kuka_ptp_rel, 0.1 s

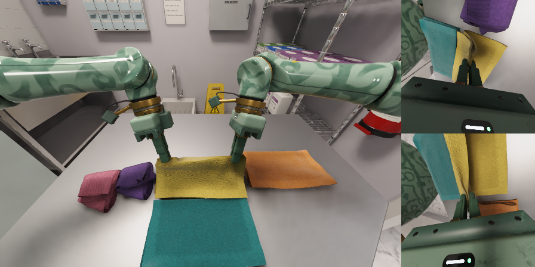R joints 123 31 -99 97 -85 108 -59, 460 -92 943, -40 18 -90, 92 0 -40, 7. L joints 126 34 -101 101 159 -100 7, 460 94 947, -32 -22 -92, 95 0 -32, 5. Torso joints 181. Base. Head 0 40. Camera 226 0 1223, 77 0 -64, 0 -100 0

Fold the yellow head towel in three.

R: PTP_REL {A1 -1.23, A2 -1.32, A3 -0.96, A4 -3.59, A5 0.37, A6 1.21, A7 -2.74}
R: GRIP(4.2)
L: PTP_REL {A1 -1.75, A2 -0.61, A3 -0.07, A4 -2.72, A5 0.53, A6 -0.63, A7 -1.64}
L: GRIP(3.9)
